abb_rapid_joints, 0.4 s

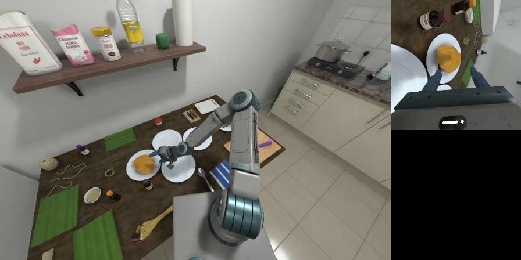R joints 23 67 53 132 -21 -21 29, 415 323 142, 16 81 -57, 10 56 82, 71. Torso joints 591. Base. Camera 2 141 839, 65 -8 -75, -13 -99 0
MoveAbsJ [23.2,66.8,52.6,132.3,-21.0,-21.3,29.4], vmax, fine, tool0;
g_MoveTo 70.7;
Set_torso [590.7];
Set_base [0.0,0.0,0.0];

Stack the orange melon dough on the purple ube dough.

MoveAbsJ [22.6,43.8,56.3,141.3,-7.9,-13.5,35.4], vmax, fine, tool0;
g_MoveTo 80.1;
